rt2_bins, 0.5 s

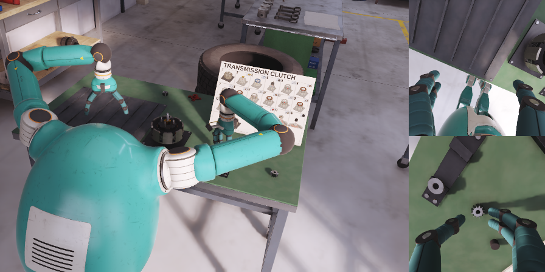R 490 -273 44, 1 0 -100, 73 68 0, 41, tips 0 -29 146, 12 28 146, -12 28 147. L 382 179 167, 0 -1 -100, 39 -92 1, 126, tips 0 75 145, 12 -74 146, -12 -74 146. Base. Camera -718 -490 945, 80 20 -57, 29 -95 8

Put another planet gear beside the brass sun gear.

0 128 128 107 128 128 121 173 128 128 128 128 128 128 128 128 128 128 128 128 128 128 128 0 128 128 128 128 128 128 128 128 128 128 128 128
